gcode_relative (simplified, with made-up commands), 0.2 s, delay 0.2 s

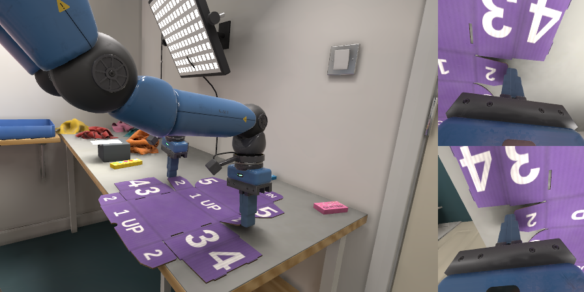R 600 -183 35, 0 -11 -99, 1 99 -11, 0. L 602 190 34, 0 12 -99, 1 99 12, 0. Base. Camera 210 -548 311, 61 76 -20, 79 -61 7

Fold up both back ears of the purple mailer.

T1 G91 G1 X-0.2 Y-2.9 Z-12.0
T2 G91 G1 X-0.6 Y2.2 Z-11.1 A0.0 B0.0 C0.0 S0.3
